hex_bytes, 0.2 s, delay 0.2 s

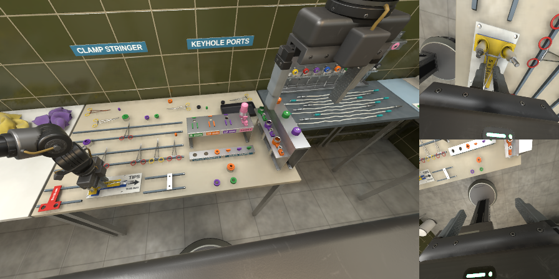R 164 178 229, 0 100 0, 99 0 14, 110. L -445 658 280, 0 100 0, -15 0 99, 19. Base. Camera 700, 0 79 61, 100 0 0

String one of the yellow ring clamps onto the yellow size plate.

800800800800800800000800800800800800800B89800800800
